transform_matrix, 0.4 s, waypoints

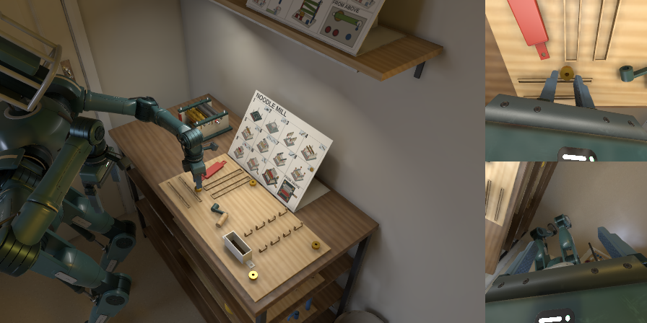R 281 -266 1114, -1 0 -100, -26 -97 0, 110. L 515 18 853, 1 0 -100, 26 -96 0, 30. Base. Camera 550 -1034 1854, 10 75 -65, 99 -13 0
right matrix: 0.966 -0.257 -0.006 0.281 -0.257 -0.966 0.002 -0.266 -0.006 0.000 -1.000 1.114; gripper: 0.110
left matrix: 0.965 0.263 0.009 0.515 0.263 -0.965 0.002 0.018 0.009 0.000 -1.000 0.853; gripper: 0.030
base: 0.000 0.000 0.000

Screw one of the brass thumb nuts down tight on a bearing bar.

left matrix: 0.965 0.263 0.009 0.515 0.263 -0.965 0.001 0.018 0.009 0.001 -1.000 0.852; gripper: 0.035
